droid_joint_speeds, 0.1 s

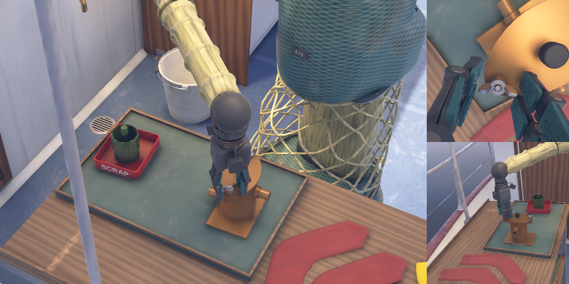R joints 116 1 72 71 121 83 7, 783 222 1015, -1 1 -100, -83 55 1, 45. Torso joints 517. Camera 1635 905 2259, -53 -46 -71, -66 75 1

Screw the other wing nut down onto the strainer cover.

[-0.16, 0.04, 0.25, 0.00, -0.24, 0.14, -1.90, 0.60, 0.000]
